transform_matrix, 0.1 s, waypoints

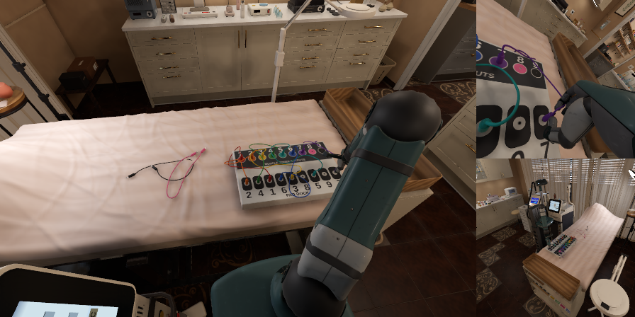R 475 -390 87, 0 1 -100, 71 -70 -1, 8, tips 18 30 106, 18 63 108, 7 44 74. Base. Head -12 49. Camera 16 156 798, 64 -14 -75, -21 -98 0
matrix: 0.705 0.709 -0.003 0.475 0.709 -0.705 0.005 -0.390 0.001 -0.006 -1.000 0.087; gripper: 0.008; thumb: 0.018 0.030 0.106; index: 0.018 0.063 0.108; middle: 0.007 0.044 0.074
base: 0.000 0.000 0.000
head: -0.214 0.854

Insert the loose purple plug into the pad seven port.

matrix: 0.698 0.716 -0.006 0.476 0.716 -0.698 0.002 -0.389 -0.003 -0.005 -1.000 0.087; gripper: 0.000; thumb: 0.018 0.035 0.106; index: 0.019 0.054 0.108
head: -0.213 0.843
